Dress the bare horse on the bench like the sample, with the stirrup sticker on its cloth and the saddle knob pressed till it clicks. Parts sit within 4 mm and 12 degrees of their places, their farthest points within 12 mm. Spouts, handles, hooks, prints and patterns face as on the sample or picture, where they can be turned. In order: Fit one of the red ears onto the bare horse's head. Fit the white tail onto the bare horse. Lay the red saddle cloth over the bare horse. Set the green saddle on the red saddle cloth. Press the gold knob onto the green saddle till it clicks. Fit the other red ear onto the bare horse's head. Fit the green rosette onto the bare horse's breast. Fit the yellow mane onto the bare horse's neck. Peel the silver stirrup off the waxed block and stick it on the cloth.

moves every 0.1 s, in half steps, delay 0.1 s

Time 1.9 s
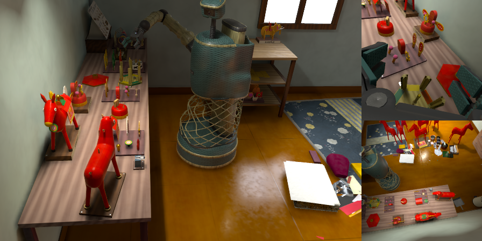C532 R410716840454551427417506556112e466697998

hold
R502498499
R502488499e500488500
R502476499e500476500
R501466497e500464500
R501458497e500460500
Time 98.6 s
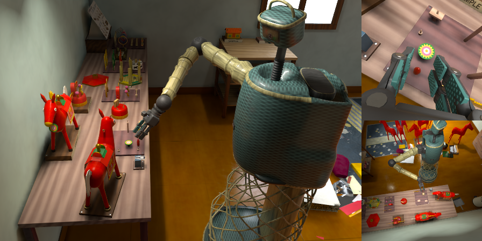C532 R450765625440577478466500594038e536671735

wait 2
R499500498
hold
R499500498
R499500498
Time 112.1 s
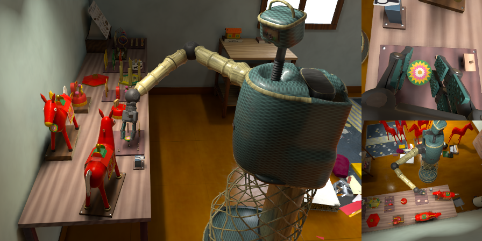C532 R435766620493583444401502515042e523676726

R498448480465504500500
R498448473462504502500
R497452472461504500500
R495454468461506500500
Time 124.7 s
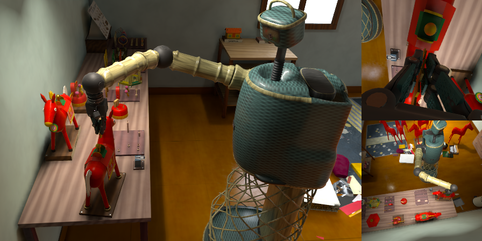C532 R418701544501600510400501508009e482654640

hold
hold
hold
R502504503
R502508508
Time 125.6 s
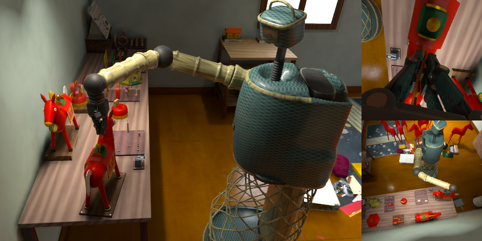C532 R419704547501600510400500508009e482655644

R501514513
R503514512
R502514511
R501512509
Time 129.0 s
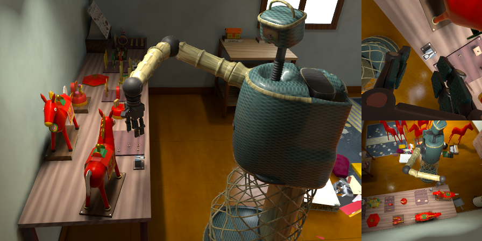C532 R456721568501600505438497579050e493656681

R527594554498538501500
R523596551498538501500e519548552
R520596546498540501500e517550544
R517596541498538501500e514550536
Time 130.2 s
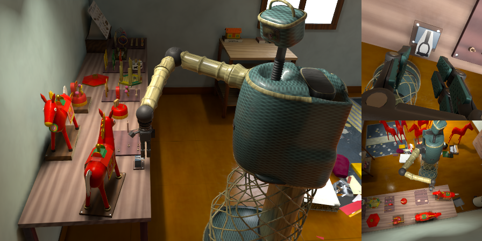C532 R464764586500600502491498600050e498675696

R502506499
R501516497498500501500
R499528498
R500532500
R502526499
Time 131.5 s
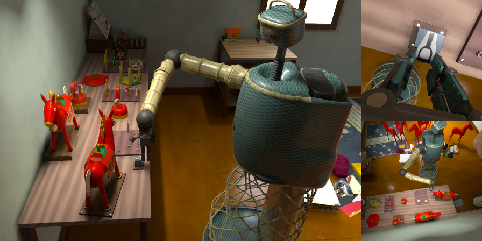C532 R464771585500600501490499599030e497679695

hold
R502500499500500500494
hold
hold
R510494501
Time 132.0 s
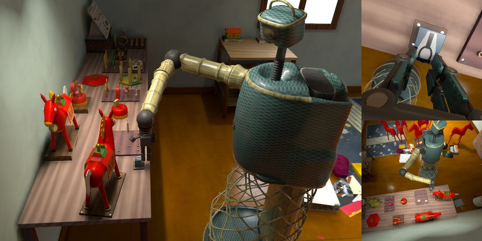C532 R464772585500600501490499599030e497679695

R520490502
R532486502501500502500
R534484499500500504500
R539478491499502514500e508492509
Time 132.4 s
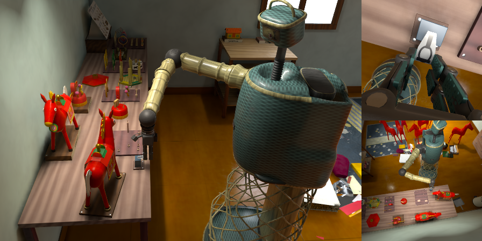C532 R468770586499600501490499599030e498678697

R543472482500502523500
R542464466500502532500
R535458449501504537500
R524464435501504537500e464480440
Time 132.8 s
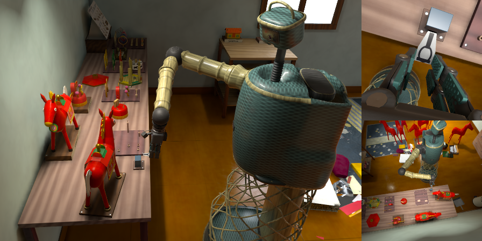C532 R477763581479598501492498600030e497672694

R511466428501504537500e458488425
R497470425499504538500
R486474425500504539500
R478476423500504539500
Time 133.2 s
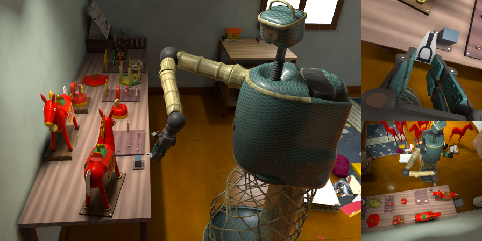C532 R478756565453588502496496600030e488669675

R471480424499504538500
R463484426499504538500
R458486429500504539500
R453488432500502539500
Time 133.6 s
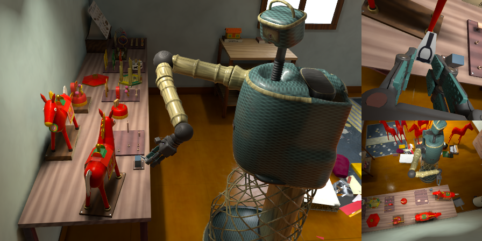C532 R472751549430571503501496600030e481669653

R445488435500502539500
R440492442500504539500
R437494449500504539500
R433498458502504538500
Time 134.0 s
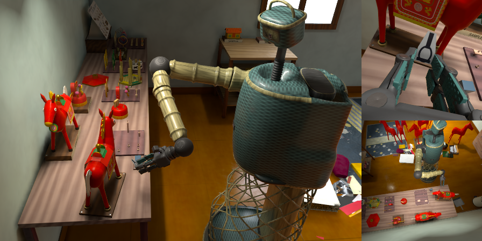C532 R460749535412548505504498600030e479670635

R432498468502504538500
R437500479500504535500
R443502490499502531500
R455502499501502521500
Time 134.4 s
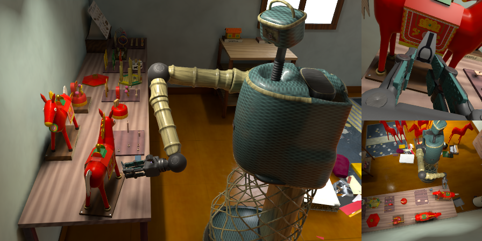C532 R448749529404526507507499600030e478672625

R467504503502502511500
R482502506
hold
hold
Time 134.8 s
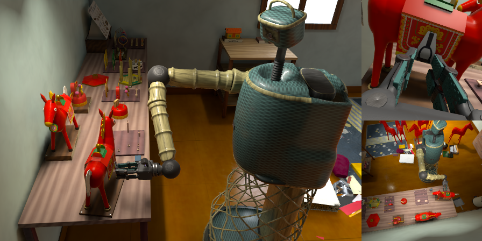C532 R441749529402516508508500600030e478673622

R500500500
hold
hold
R493500500499500503500
R485502502501500506500
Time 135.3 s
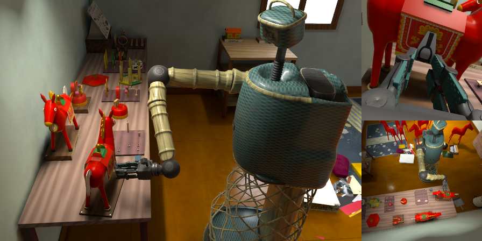C532 R441749529402516508508500600030e478673622

R480504502501498506500
R479502501501498506500
R484500500500500504500
R491502501
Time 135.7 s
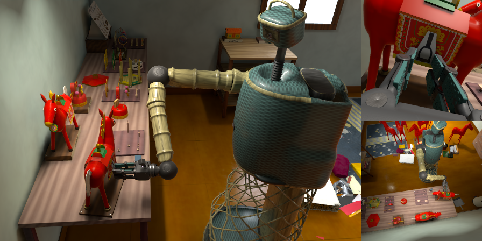C532 R436749529401511508508499600030e478673621

R494502501
R494500501
R496500500
hold
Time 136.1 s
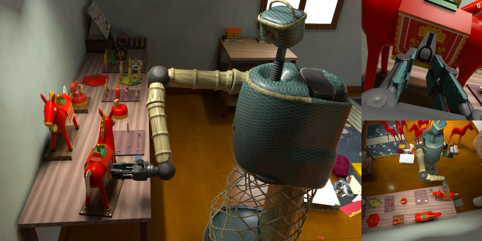C532 R435750529401511508508499600030e478674622

hold
hold
hold
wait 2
R500500500499500498514
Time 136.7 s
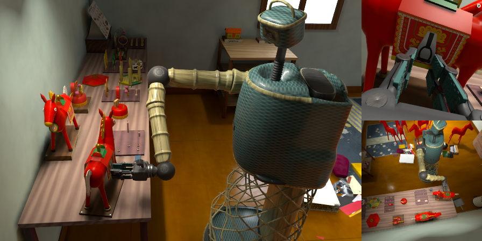C532 R435750529401511508508499600030e478674622

hold
R498500501500500500500
hold
hold
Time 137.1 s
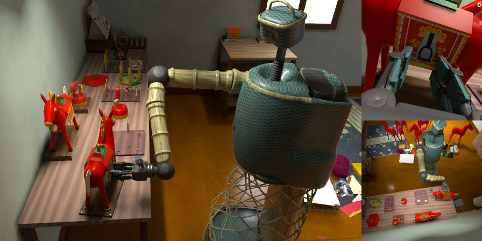C532 R435750529401511508508500600044e478674622

hold
R502498499
R513498499e501494490
R528496497
R553484495500500496500
R569470492500500488540
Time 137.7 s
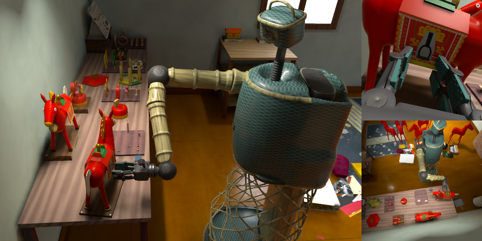C532 R439749529401511508508500600044e478672621

R570452493498500478540
R561438494497502467540
R554436496497502467540
R546444496497500472528e504470530
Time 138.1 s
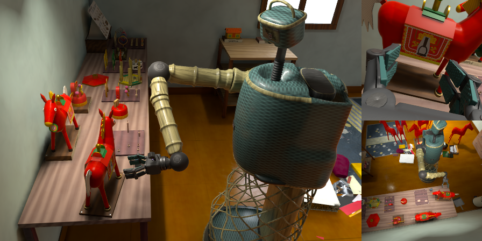C532 R452740528404527508508500600084e479668625

R532458495498500478500e503476521
R521472497498500485500e502486515
R509486499499500491500e502492508
hold
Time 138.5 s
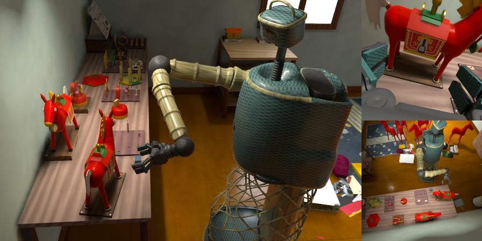C532 R460731527410543507508500600112e479663631

R500500500500500500500
hold
hold
hold
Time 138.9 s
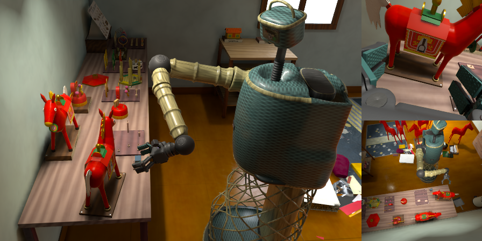C532 R460730527410544507508500600112e479662631

hold
hold
hold
hold
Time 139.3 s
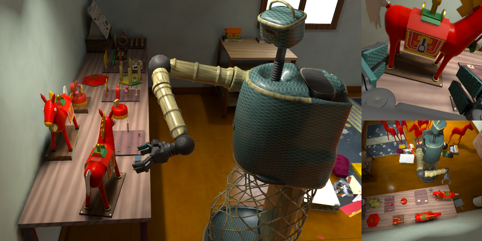C532 R460730527410544507508500600112e479662631

hold
hold
hold
hold
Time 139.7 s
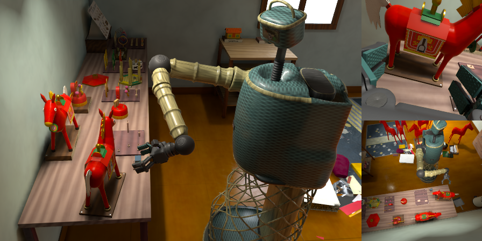C532 R460730527410544507508500600112e479662631

done
